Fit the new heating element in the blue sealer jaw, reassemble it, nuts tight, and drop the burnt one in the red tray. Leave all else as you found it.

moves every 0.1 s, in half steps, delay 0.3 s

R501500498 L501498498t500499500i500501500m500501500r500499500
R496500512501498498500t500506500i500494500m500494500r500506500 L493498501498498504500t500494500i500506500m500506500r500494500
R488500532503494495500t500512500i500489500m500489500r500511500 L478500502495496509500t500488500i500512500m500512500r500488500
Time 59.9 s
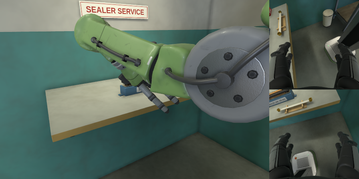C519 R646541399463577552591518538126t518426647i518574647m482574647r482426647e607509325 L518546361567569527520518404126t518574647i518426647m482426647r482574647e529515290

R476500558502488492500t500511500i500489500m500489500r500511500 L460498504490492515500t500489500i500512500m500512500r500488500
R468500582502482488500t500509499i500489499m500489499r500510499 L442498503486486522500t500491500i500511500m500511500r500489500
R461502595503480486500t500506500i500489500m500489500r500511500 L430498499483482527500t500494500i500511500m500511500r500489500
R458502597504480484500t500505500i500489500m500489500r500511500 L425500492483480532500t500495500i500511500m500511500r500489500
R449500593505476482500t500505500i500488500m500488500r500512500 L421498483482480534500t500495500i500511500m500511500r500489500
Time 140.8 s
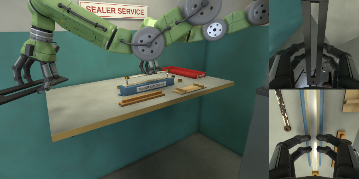C519 R518556462501600501549500413012t518485630i518513630m482514630r482485631e590500436 L416539368466594499593533485045t519530646i518469646m482469646r482530646e509510370

R503502499
R503508499
R503512499
R503512499
R503508499
hold
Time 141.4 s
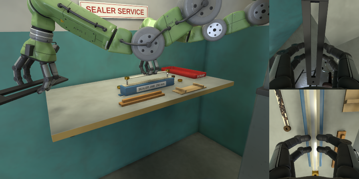C519 R517557462501600500549500413012t518485630i518513630m482514630r482485631e590500436 L416539368466594499593533485045t519530646i518469646m482469646r482530646e509510370

hold
hold
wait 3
R503504499
R503512499
R503516499t500506497r500514491
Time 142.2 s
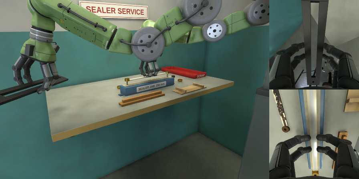C519 R517559462501600501549500413012t518485630i518513630m482514630r482485631e590501436 L416539368466594499593533485045t519530646i518469646m482469646r482530646e509510370

R503516499
R503518499
R503514499
R503506499
Rt500504498i500491496m500491496r500511494
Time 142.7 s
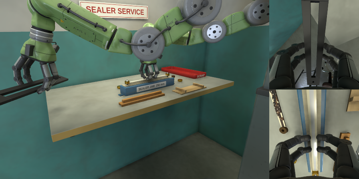C519 R517563462501600500549500413012t518485630i518513630m482514630r482485630e590502436 L416539368466594499593533485045t519530646i518469646m482469646r482530646e509510370

Rt500501499i500497499m500497499r500504498
Rt500499500i500501500m500501500r500499500
Rt500498500
Rt500497500i500503500m500503500r500497500
Rt500495500i500506500m500506500r500495500
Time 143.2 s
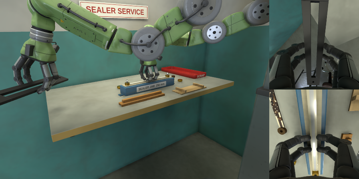C519 R517565462501600501550500413012t518485630i518513631m482514631r482485631e590503436 L416539368466594499593533485045t519530646i518469646m482469646r482530646e509510370

Rt500495500i500507500m500506500r500494500
Rm500505500
hold
hold
hold
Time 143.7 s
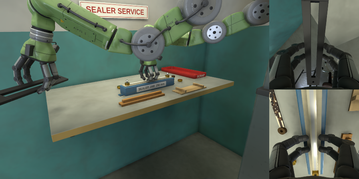C519 R517564462501600501550500413024t518479630i518519631m482520630r482480631e590503436 L416539368466594499593533485045t519530646i518469646m482469646r482530646e509510370

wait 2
R503476499
R504454497499500502500
R503436490500500504500e505492496
R501432478502500508500
R493442444503498511500
R485460408502498513500
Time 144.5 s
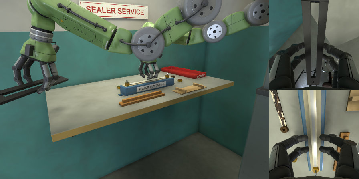C519 R517561462500600500549500413027t518478630i518521631m482521631r482478631e590501436 L416539368466594499593533485045t519530646i518469646m482469646r482530646e509510370

R480484388
R479504382497500501500
R479530389495500493500
R481550404497498489500
R487554434497498489500
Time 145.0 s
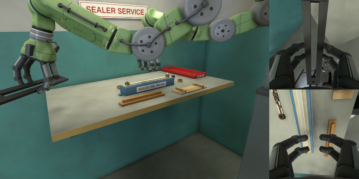C519 R514548444491600503550507414027t518478630i518521631m482521631r482478631e594501428 L416539368466594499593533485045t519530646i518469646m482469646r482530646e509510370

R495544463498500492500
R501524485
R503506495
hold
hold
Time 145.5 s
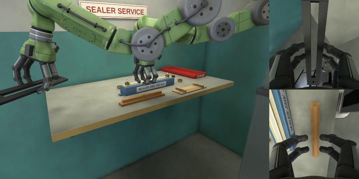C519 R509559423500600501550501414027t518478630i518521631m482521631r482478631e587501421 L416539368466594499593533485045t519530646i518469646m482469646r482530646e509510370

hold
hold
hold
hold
R497522496t501501501i500499500m500499500r500501500
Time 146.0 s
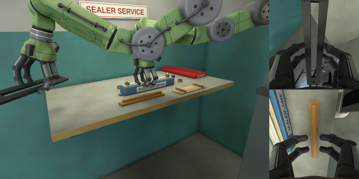C519 R509560422500600500550500414027t518478630i518521631m482521631r482478631e587501420 L416539368466594499593533485045t519530646i518469646m482469646r482530646e509510370

R493544492i500499500
R491552491t500501500i500499500
R492548494500500500500t500503500i500497500m500497500r500503500
R496542495t500505500i500495500m500495500r500505500
R501532498i500495500m500495500r500505500
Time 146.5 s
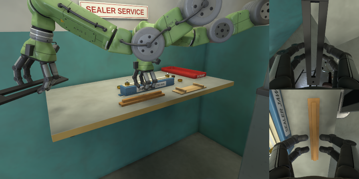C519 R508565422500600500550500414026t519479631i518521631m482521631r482479631e586502420 L416539368466594499593533485045t519530646i518469646m482469646r482530646e509510370

R503516499t500503500i500495500m500495500r500505500
R504504500t500503500i500495500m500495500r500505500
Rt500503500i500495500m500495500r500505500
Rt500503500i500495500m500495500r500501500
Rt500499499i500499499m500499499r500501499
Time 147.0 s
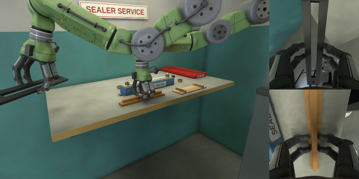C519 R506575421501600500550500414015t519484631i518515631m482516631r482484631e583503420 L416539368466594499593533485045t519530646i518469646m482469646r482530646e509510370

Rt500502497i500495496m500494496r500506496
Rt500506496i500490494m500490494r500512494
R503494499t500508496i500488493m500488493r500514493
R503476499i500489494
R503456499
